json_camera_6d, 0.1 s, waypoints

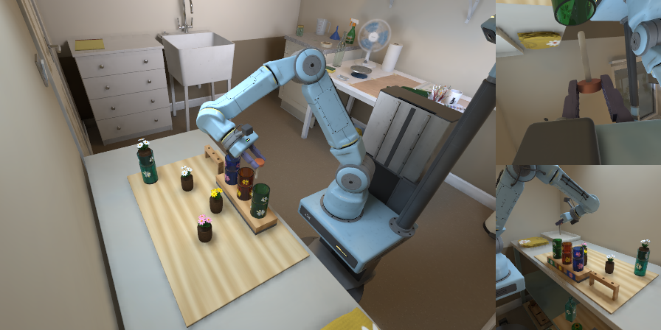R 24 -3 810, 69 72 -1, 54 -50 68, 31. Base. Camera 762, 6 -78 -62
{"arm": {"position": [0.024, -0.003, 0.810], "rotation": [-0.489, 0.479, 0.729, 0.535, -0.496, 0.684], "gripper": 0.031}, "base": [0.000, 0.000, 0.000]}

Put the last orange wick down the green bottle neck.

{"arm": {"position": [0.037, 0.015, 0.806], "rotation": [-0.460, 0.510, 0.727, 0.534, -0.495, 0.685], "gripper": 0.029}, "base": [0.000, -0.001, 0.000]}
